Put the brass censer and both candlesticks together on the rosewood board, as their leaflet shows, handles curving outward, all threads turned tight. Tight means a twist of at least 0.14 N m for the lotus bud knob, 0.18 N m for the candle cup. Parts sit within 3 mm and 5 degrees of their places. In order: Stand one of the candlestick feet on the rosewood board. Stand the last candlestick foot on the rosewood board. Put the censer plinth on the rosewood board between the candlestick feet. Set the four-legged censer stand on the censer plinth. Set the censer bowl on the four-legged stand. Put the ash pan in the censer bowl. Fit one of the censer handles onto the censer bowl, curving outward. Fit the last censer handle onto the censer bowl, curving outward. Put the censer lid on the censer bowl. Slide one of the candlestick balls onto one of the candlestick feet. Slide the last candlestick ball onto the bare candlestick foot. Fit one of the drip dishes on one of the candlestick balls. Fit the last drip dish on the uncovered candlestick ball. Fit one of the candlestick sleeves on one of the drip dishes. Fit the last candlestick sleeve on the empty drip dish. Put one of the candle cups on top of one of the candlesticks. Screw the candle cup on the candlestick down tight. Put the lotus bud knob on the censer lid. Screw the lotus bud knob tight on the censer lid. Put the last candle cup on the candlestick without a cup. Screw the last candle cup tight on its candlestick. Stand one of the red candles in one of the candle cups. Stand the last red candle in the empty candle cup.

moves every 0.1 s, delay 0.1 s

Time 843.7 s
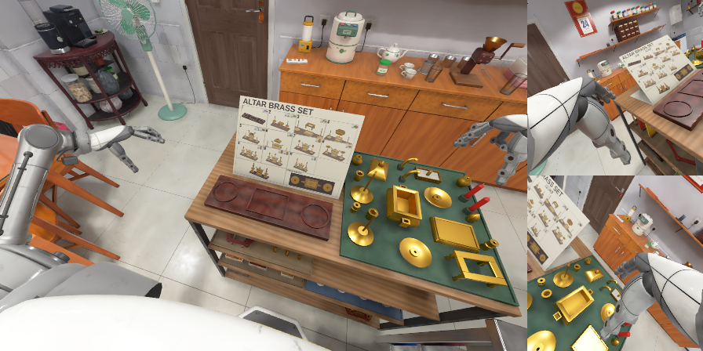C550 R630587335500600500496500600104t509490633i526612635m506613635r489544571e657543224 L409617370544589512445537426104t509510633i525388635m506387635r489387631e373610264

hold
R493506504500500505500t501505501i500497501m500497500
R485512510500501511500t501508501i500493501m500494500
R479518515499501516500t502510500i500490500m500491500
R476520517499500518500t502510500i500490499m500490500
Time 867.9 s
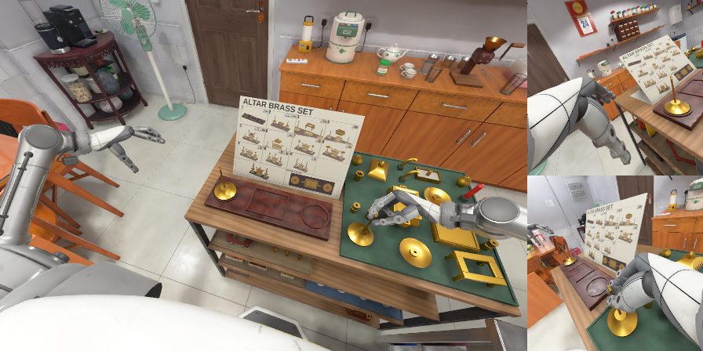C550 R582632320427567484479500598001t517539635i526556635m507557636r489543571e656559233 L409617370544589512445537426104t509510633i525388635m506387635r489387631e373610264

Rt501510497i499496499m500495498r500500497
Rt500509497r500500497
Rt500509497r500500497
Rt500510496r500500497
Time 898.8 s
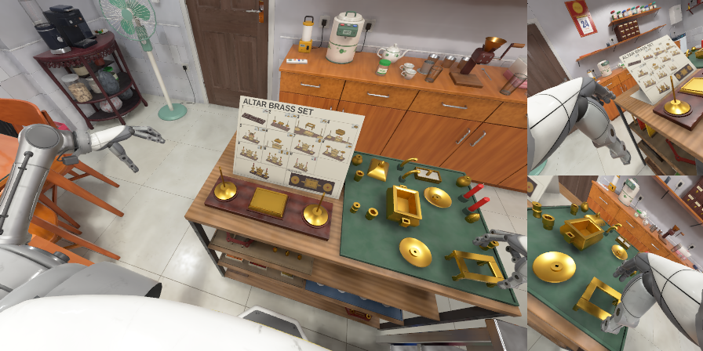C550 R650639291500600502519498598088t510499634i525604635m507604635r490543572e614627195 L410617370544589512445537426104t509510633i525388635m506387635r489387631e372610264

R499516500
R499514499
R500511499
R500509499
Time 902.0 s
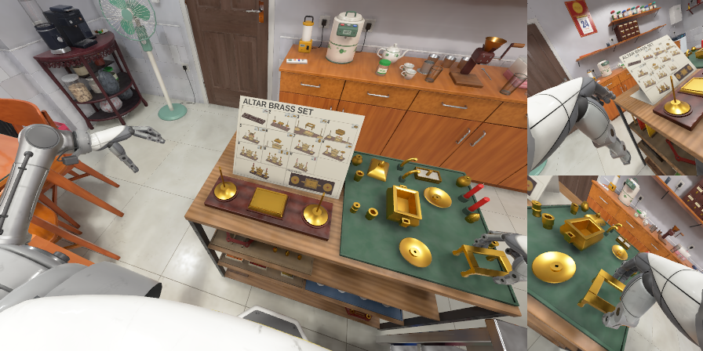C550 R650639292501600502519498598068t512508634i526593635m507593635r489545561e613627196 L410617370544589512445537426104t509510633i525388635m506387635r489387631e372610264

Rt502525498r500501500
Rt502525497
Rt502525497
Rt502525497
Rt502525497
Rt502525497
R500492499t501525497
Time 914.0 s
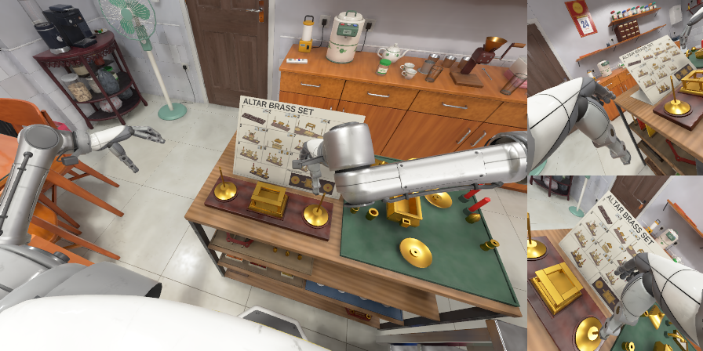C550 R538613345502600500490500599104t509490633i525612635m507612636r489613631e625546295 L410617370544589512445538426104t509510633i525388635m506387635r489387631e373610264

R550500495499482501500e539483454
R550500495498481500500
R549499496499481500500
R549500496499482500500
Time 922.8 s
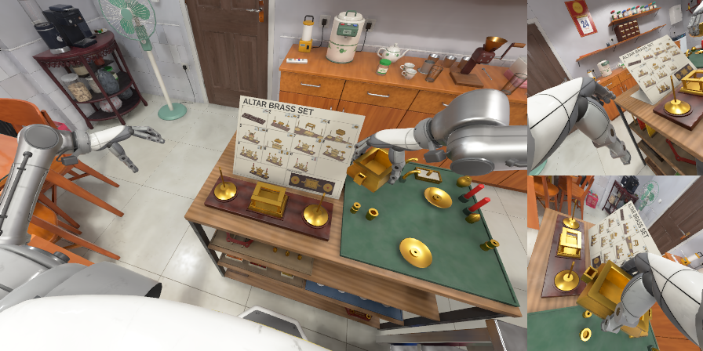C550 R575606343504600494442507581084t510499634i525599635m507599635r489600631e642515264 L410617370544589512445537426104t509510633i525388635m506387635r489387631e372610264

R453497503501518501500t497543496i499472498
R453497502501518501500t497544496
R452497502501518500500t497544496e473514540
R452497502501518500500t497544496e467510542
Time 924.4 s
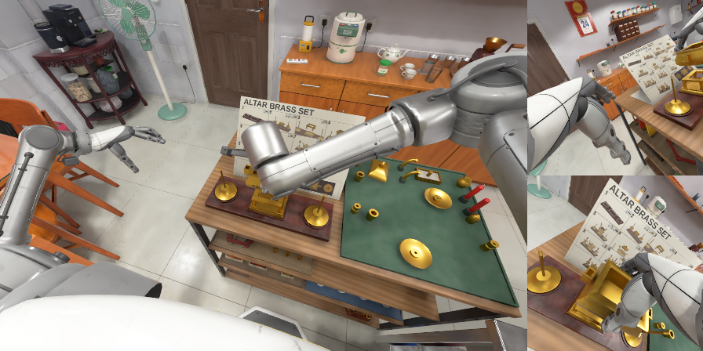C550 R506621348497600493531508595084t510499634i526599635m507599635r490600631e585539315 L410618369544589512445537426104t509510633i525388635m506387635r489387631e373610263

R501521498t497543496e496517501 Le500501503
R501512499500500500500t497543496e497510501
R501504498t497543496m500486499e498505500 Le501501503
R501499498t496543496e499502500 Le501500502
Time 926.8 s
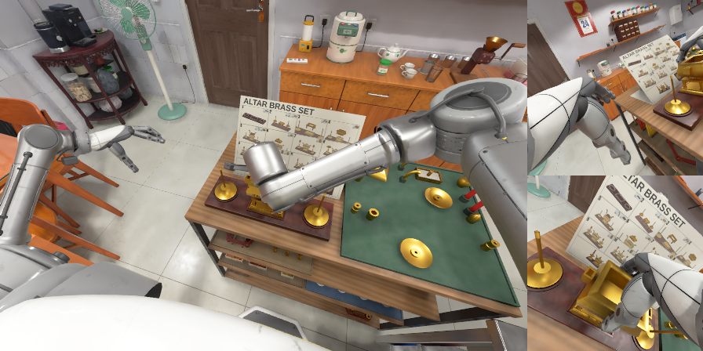C550 R506631348496600494531507595084t510499634i526599635m508599636r490600631e584548316 L410617369544589512445537426104t509510633i525388635m506387635r489387631e373610263

R501502499t496543496
R501501499t496543496
R501500498t496543496
R501500498t496543496
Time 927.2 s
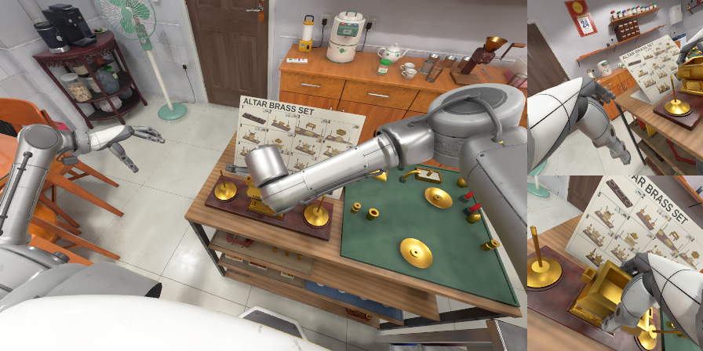C550 R507633348496600494532507595083t510499634i526599635m508599636r490600631e584550315 L410617369544589512445537426104t509510633i525388635m506387635r489387631e373610263

Rt496543496
Rt496543496
Rt496543496
Rt496543496
Rt496543496
Rt497543496
R500500498t497533499i498479500m500489499r500494500
Rt499511501i499493501m500496500r500498500
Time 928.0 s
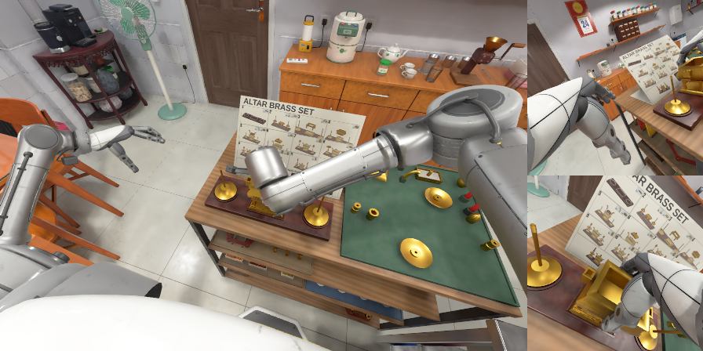C550 R507634348496600494532507595084t510499634i526599635m508599636r490600631e584550316 L410617370544589512445537426104t509510633i525388635m506387635r489387631e373610263

R501500498t500499500i500501500m500501500r500501500
hold
Rm500501500r500501500
Rt500501500i500501500r500501500
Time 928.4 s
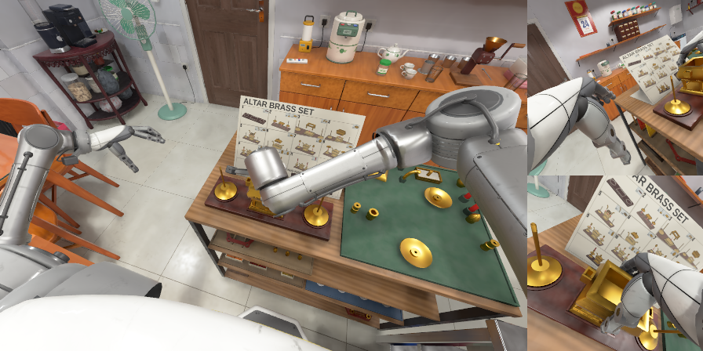C550 R507634348496600495532506595088t510497633i526601635m508601635r490601631e584550316 L410617370544589512445538426104t509510633i525388635m506387635r489387631e373610264

Rt500498500i500503500m500503500r500503500
Rt499495500i500508500m500508500r500508500
Rt499494500m499507500r499507500
Rt500498500i499504500m499504500
R500498499i499500500
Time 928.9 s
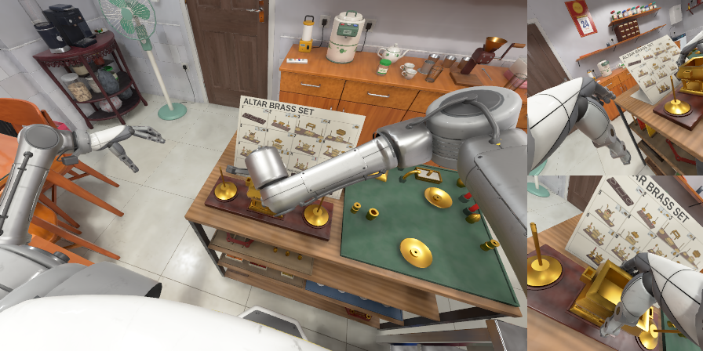C550 R507634348496600494532507595101t509491633i526609635m508608636r490609631e584550316 L410617370544589512445538426104t509510633i525388635m506387635r489387631e373610264

R501494499t500503501e498492501
R501488499t500502501e498490501
R501479499e501486500 Le500498501
R501473498e503483500
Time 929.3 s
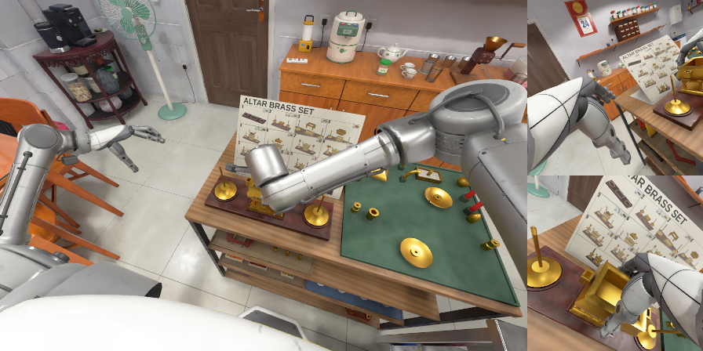C550 R507631348496600494532507595100t509492634i525609635m507609635r489609631e584547316 L410617370544589512445538426104t509510633i525388635m506387635r489387631e373610263

R501472498e502481499 Le500502502
R500474499e502482499
R500480499e500487499 Le501500503
R500486499e499491500
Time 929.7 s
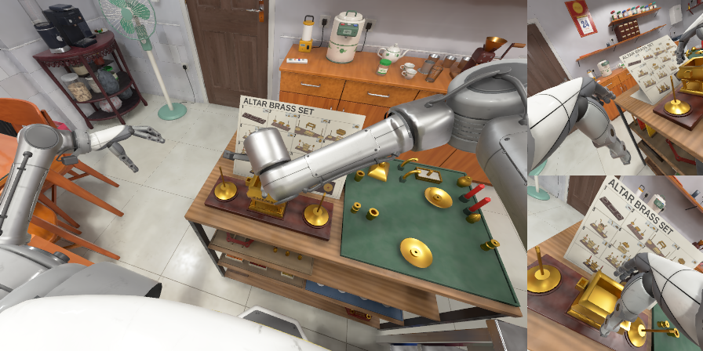C550 R507620348496600494532507595099t509493634i525609635m507609635r489609631e585539315 L410616370544589512445538426104t509510633i525388635m506387635r489387631e373609264

R501491499
R501497498
hold
hold
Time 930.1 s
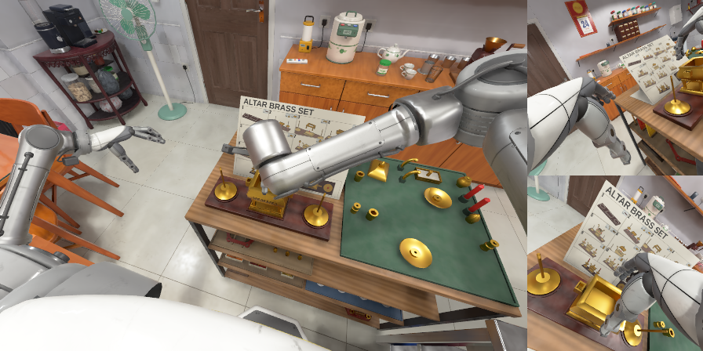C550 R507618348496600494532507595099t509493634i525609635m507609635r489609631e586538315 L410618370544589512445538426104t509510633i525388635m506387635r489387631e373610264

hold
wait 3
Rt500499500i500501500r499491501
Rt500498499i500503500m500502500r498467495
Rt500497499i501503500m500503500r500439468
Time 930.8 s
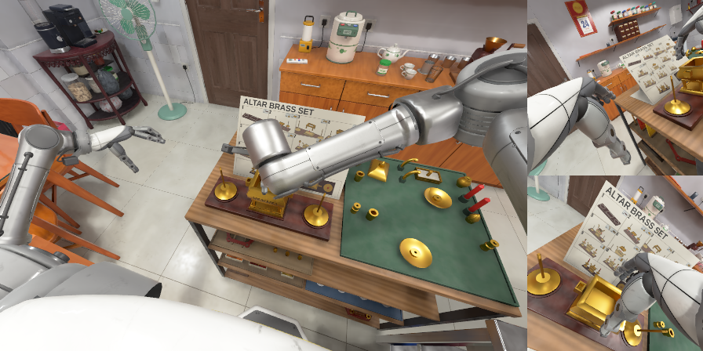C550 R507618348496600494532507595100t509493634i525609635m507609635r488604632e586538315 L410617370544589512445537426104t509510633i525388635m506387635r489387631e373610264

Ri501502500m500504500r501446449
Rm500502500r503472449
hold
Rr500500490
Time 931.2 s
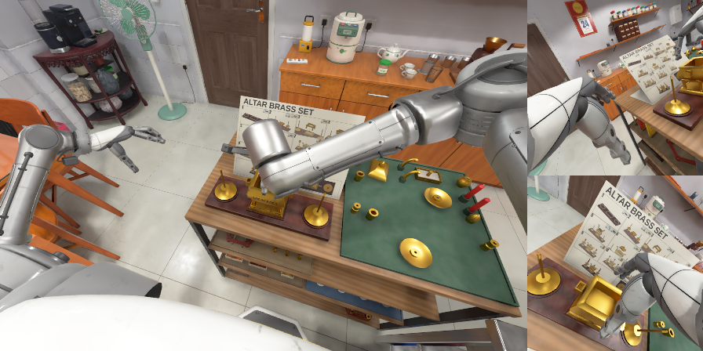C550 R507618348496600494532507595104t509491633i526612635m507612636r489543577e586538315 L410617370544589512445537426104t509510633i525388635m506387635r489387631e373610264

Rr500500497
R502493499t501506501i500496501m500497500
R503482498t501509501i500492501m500493500
R512475498501501500500t502511501i500490500m500490500
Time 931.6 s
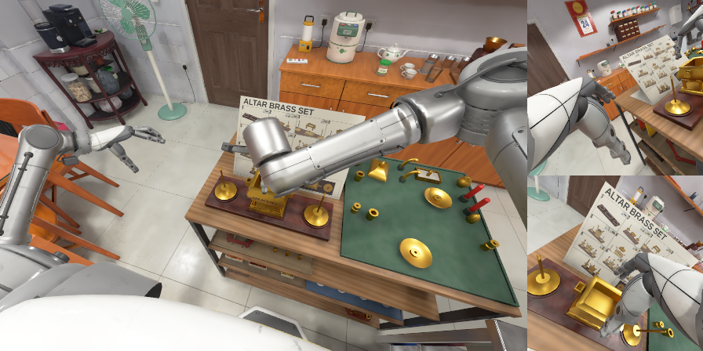C550 R507616348496600494532507595100t509494634i526610636m507611636r489543572e586537315 L410617370544589512445537426104t509510633i525388635m506387635r489387631e373610263

R528474498501503500500t502511500i500490500m500489500
R542479498500504500500t502510500i500491500m500489500e534484486
R552489498500505499500t502509500i500490500m500490500e541487482
R556497498500505499500t502509500i500490500m500490500e541496480
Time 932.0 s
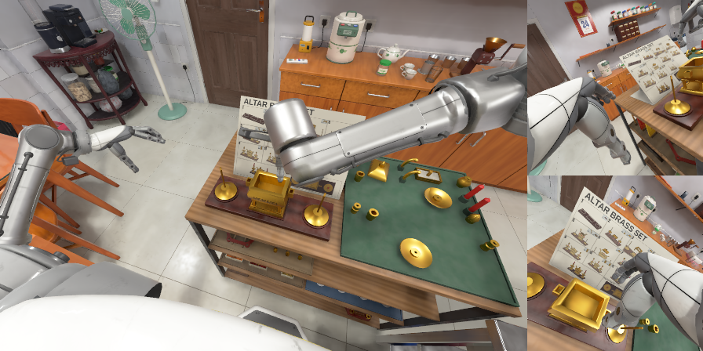C550 R520606348495600495536506593073t511507634i526596636m507597636r489543572e596530311 L410617370544589512445538426104t509510633i525388635m506387635r489387631e373610264

R556500498500505499500t502510500i500491500m500489500e541499478
R556500499500506499500t502509500i500491500m500489500e540498476
R556500498501506499500t501509500i500490500m500489500e540499473
R556500498501506499500t501509500i500489500m500489500e538498471
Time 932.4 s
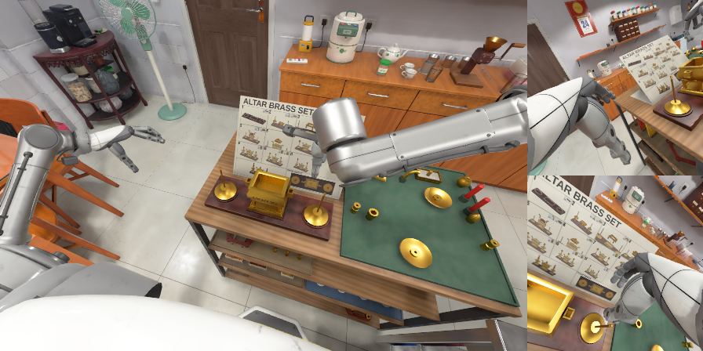C550 R543606348496600496543505590049t513519634i526584636m507583636r489543572e614528301 L410617370544589512445538426104t509510633i525388635m506387635r489387631e373610264

R556500499501506499500t501509500i500494500m500494500e535498470
R556500501500505499500t500503500i500494500m500494500e532498469
R555499504500505499500t500503500e530498469
R556499506500505499500t500502499i500496499m500497499r500500499e526499470
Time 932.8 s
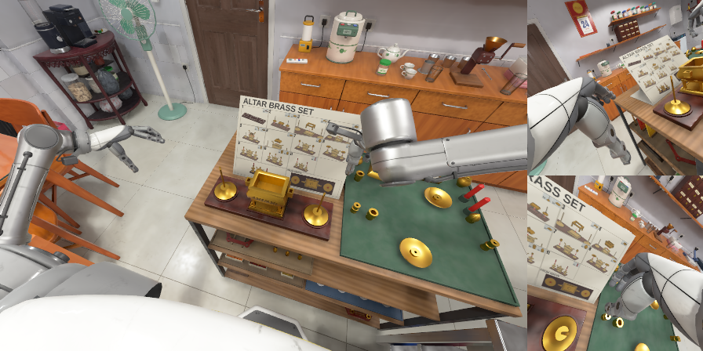C550 R567606348497600497550504586031t515527634i526575636m507574636r489543572e630527288 L410617370544589512445538426104t509510633i525388635m506387635r489387631e373610264

R555500507501506499500t501511498i499493498m500494498r500500497e521499473
R555500509501506500500t500501500i500500499m500501500r500500499
R554499512501505500500i500502501m500502501r500500501
R554499513501504499500m500503501
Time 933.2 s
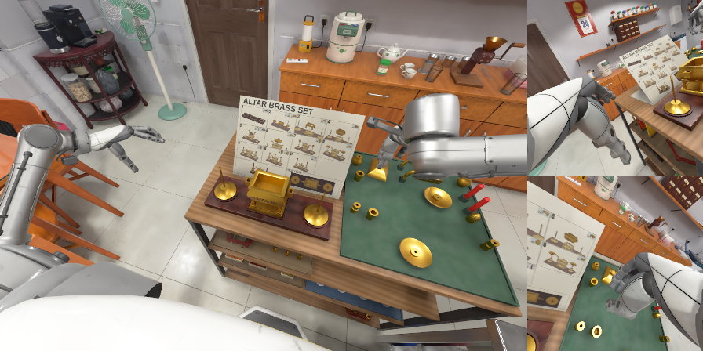C550 R590606352497600498557504582023t516532633i525570635m507571635r489543570e640527275 L410617370544589512445538426104t509510633i525388635m506387635r489387631e373610264

R553499515501505499500e509499485
R553499517501505499500
R552499518501505499500
R552499518501505499500
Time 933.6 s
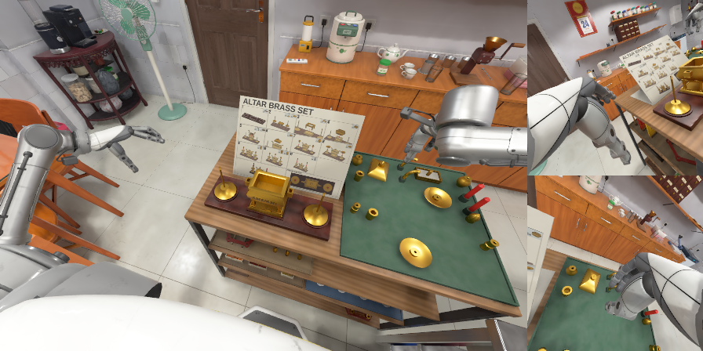C550 R613607359498600498562503578028t515529634i526573636m507573635r489543571e644527268 L410617370544589512445538426104t509510633i525388635m506387635r489387631e373610264

R552499519501505499500
R552499519501504499500e499503503
R551499519501504499500e498504505
R551499519502505499500e497507508
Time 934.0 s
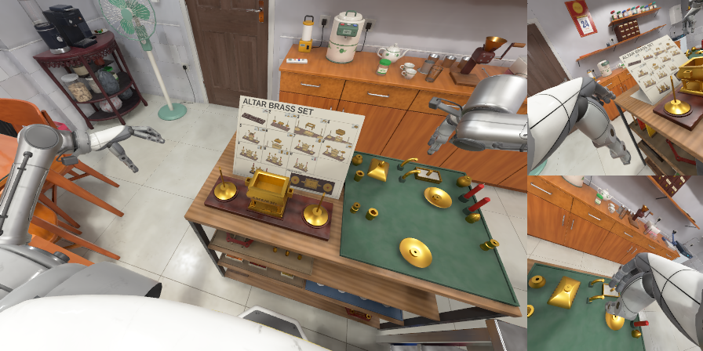C550 R635607368498600498567503574028t515529634i526573636m507573635r489543571e645529267 L409617370544589512445537426104t509510633i525388635m506387635r489387631e372610264

R551501518502505499500e495508512
R548507517501504498500
R543515516501504498500
R532524512501503499500
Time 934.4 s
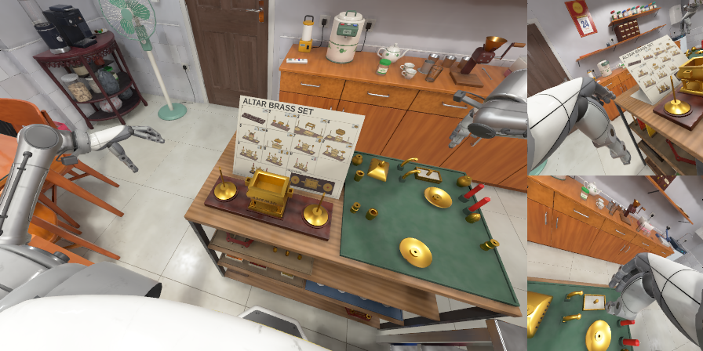C550 R658610377499600499573501569028t515529634i526573636m507573635r489543571e642533272 L409617370544589512445538426104t509510633i525388635m506387635r489387631e372610264

R521530508501502499500
R511535504
R504538501e494523510
R500538500
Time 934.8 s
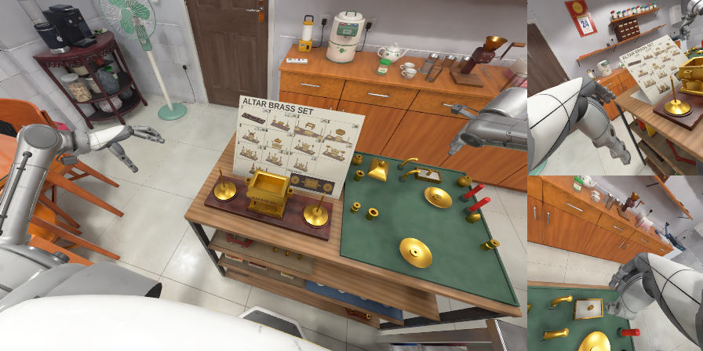C550 R665622379499600499574501568028t515529634i526573636m507573635r489543571e641541276 L409617370544589512445537426104t509510633i525388635m506387635r489387631e372610264

R499537500
R498533499
R500524499
R500515499
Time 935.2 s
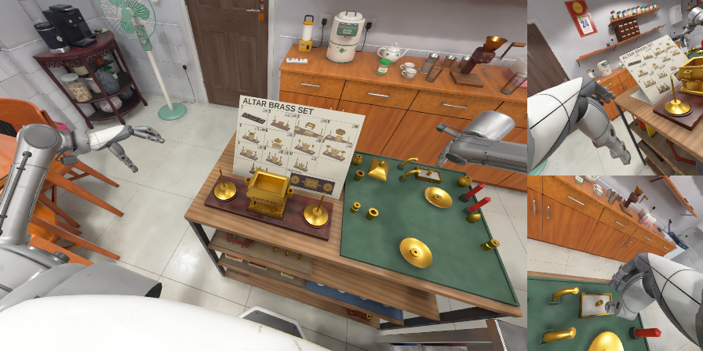C550 R665637379500600499574501568028t515529634i526573636m507573635r489543571e639550279 L409617370544589512445537426104t509510633i525388635m506387635r489387631e372610264

R499508498
R499503498
hold
hold
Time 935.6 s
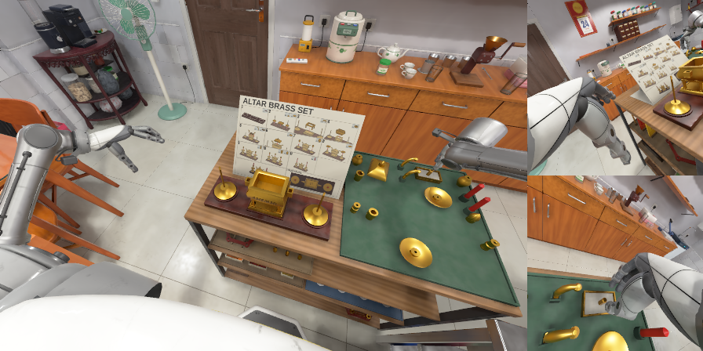C550 R665640379500600500574500568028t515529634i526573636m507573635r489543571e638553279 L409617370544589512445538426104t509510633i525388635m506387635r489387631e372610264

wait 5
R500499499
hold
hold
R500507499501501500500
R500515499
R500518498
R500514499
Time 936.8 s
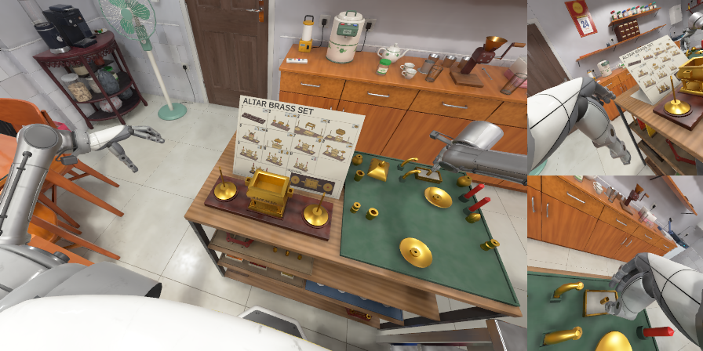C550 R665643379500600500574500567028t515529634i526573636m507573635r489543571e637556280 L409617370544589512445538426104t509510633i525388635m506387635r489387631e372610264

R500511499e494509506
R500509499e494506506
R500505498
R499502498
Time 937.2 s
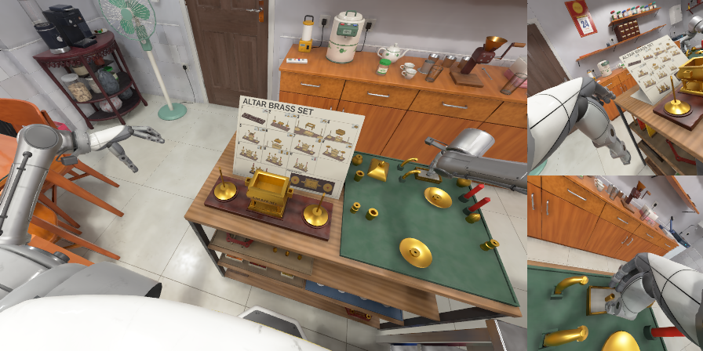C550 R665649379500600500574500567028t515529634i526573636m507573635r489543571e636560281 L409617370544589512445537426104t509510633i525388635m506387635r489387631e372610264

R500500499
hold
hold
hold
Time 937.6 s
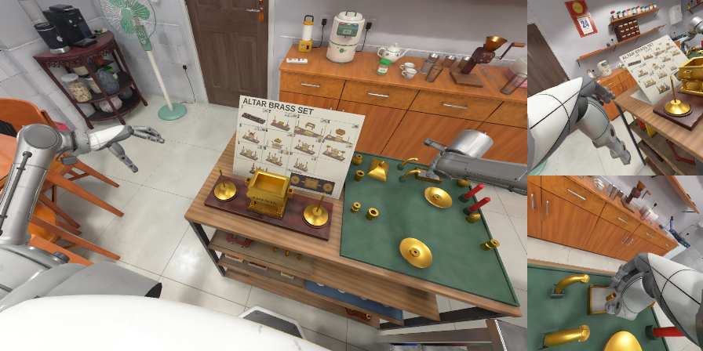C550 R665650379500600501574500567028t515529634i526573636m507573635r489543571e636560281 L409617370544589512445537426104t509510633i525388635m506387635r489387631e372610264

R500499498t501504500i500495499m500496500
Rt501505500i500493499m500495500
Rt501505500i500494500m500495500
Rt501504500i500496500m500495500
Rt501504500i500496500m500495500
